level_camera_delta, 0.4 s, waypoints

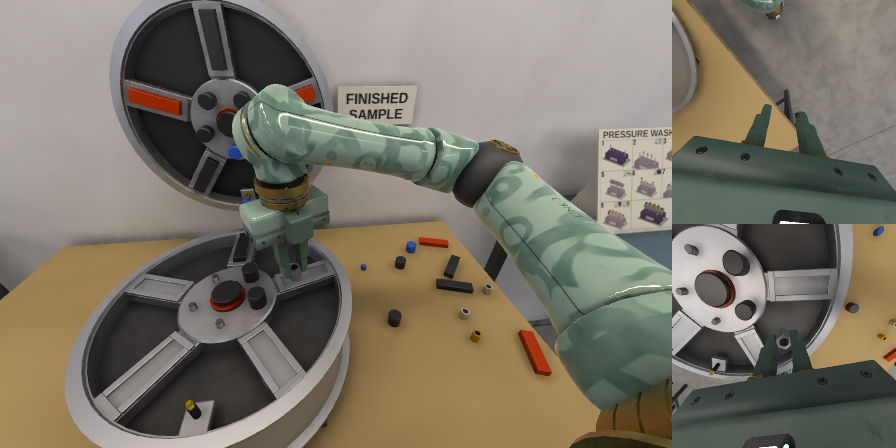R -67 282 299, 0 100 0, 81 0 58, 18. L -504 260 -77, 0 100 -1, -67 0 -74, 35. Base. Head -32 34. Camera 528, 0 56 83, 100 0 0

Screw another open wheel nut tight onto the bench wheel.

R410505461501458501482 L500500500500500500500 B500500500
